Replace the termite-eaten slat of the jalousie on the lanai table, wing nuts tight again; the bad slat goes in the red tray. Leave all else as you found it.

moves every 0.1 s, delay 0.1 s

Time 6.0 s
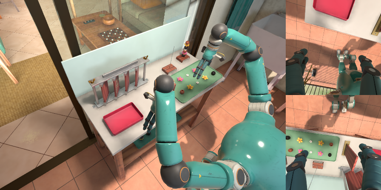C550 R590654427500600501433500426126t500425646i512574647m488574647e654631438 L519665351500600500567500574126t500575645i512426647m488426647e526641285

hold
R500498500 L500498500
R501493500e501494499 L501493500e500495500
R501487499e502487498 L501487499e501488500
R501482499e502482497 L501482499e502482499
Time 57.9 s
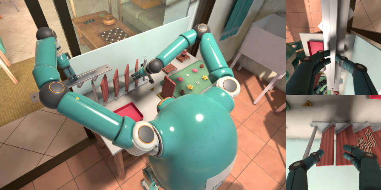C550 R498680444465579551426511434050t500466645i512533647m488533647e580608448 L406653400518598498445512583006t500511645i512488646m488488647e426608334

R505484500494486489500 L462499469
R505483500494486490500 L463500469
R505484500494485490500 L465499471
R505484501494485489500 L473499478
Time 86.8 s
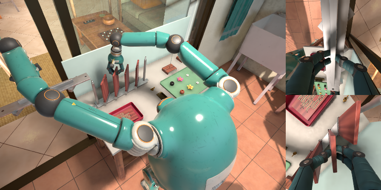C550 R461676440489599502402489515004t500489644i512510646m488510646e541615429 L384653383517598498445511583006t500511645i512488646m488489647e424611330

R500513500
R500515500
R501516500t500531480m500475487
R502517500500500499500
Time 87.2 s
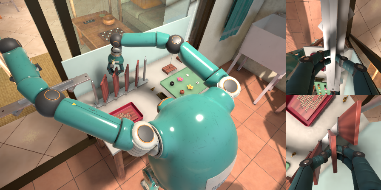C550 R461677439489599502402488515003t500490644i512510646m488510646e541616430 L384654383517598498445511583006t500511645i512488646m488489647e424611331

R502518500
R502519500e500504501
R503520501500500498500
R502513500
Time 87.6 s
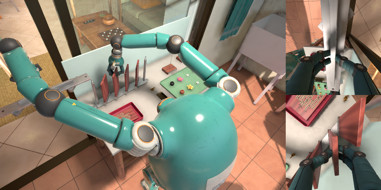C550 R461680439489599502402489516003t500492642i512512647m488512647e542617430 L384654383517598498445512583006t500511645i512488646m488489647e424611331

R503511499
R503511500
R502512501
R502512500t500528483m500473486
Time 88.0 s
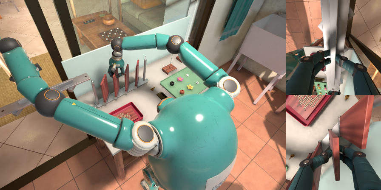C550 R462683439489599503402489516003t500492642i512512647m488512647e542617431 L384653383517598498445511583006t500511645i512488646m488489647e424611331

hold
hold
hold
R500504499
R499501499t500522488i500477489m500479490
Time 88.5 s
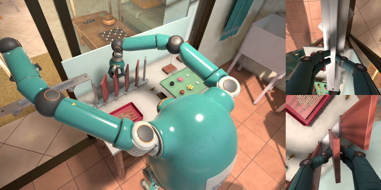C550 R462684439489599503402489516003t500492642i512512647m488512647e542618431 L384653383517598498445511583006t500511645i512488646m488489647e424611331

R499500499t500508496i500492497m500492497
Rt500499500i500501500m500501500
Rt500498500i500502500m500502500
Rt500497500i500503500m500503500
